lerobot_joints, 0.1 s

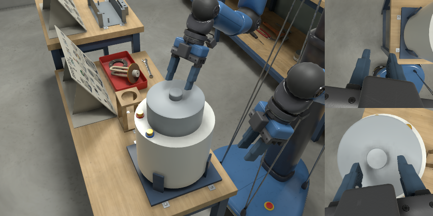R joints -17 6 119 1 -96 -1, 521 -73 1096, 45 16 -88, 33 -95 -1, 61. L joints 6 6 118 10 -104 -21, 517 227 1083, 36 -12 -93, -32 -95 0, 30. Torso joints 836. Base. Camera 955 526 1691, -38 -61 -69, -85 52 1
{"right_j1.pos": -17.4, "right_j2.pos": 5.8, "right_j3.pos": 118.7, "right_j4.pos": 1.1, "right_j5.pos": -95.9, "right_j6.pos": -1.2, "right_grip.pos": 65, "left_j1.pos": 6.2, "left_j2.pos": 6.0, "left_j3.pos": 118.0, "left_j4.pos": 9.5, "left_j5.pos": -103.5, "left_j6.pos": -21.0, "left_grip.pos": 32, "t1.pos": 836.0, "forward.pos": 0.0, "left.pos": 0.0, "turn_left.pos": 0.0}

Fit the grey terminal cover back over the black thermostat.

{"right_j1.pos": -14.4, "right_j2.pos": 0.6, "right_j3.pos": 125.8, "right_j4.pos": 1.2, "right_j5.pos": -94.0, "right_j6.pos": -2.2, "right_grip.pos": 74, "left_j1.pos": 6.1, "left_j2.pos": 5.9, "left_j3.pos": 118.2, "left_j4.pos": 9.4, "left_j5.pos": -103.6, "left_j6.pos": -20.9, "left_grip.pos": 32, "t1.pos": 835.9, "forward.pos": -0.1, "left.pos": 0.0, "turn_left.pos": 0.0}
